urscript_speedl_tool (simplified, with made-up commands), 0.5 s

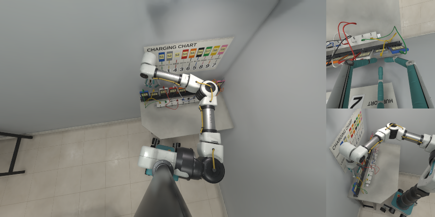R -81 845 526, 1 100 7, -84 -3 54, 26, tips 0 -19 200, 17 10 199, -17 10 200. Base. Camera 1079, 0 93 36, 100 0 0

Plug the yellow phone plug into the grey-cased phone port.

speedl(in_tool([-0.001, 0.000, 0.001, 0.00, 0.00, 0.00]), a=5)
rq_move(218)
set_thumb([0.000, 0.000, 0.000])
set_index([0.000, 0.000, 0.000])
set_middle([0.000, 0.000, 0.000])
set_base([0.000, 0.000, 0.000])
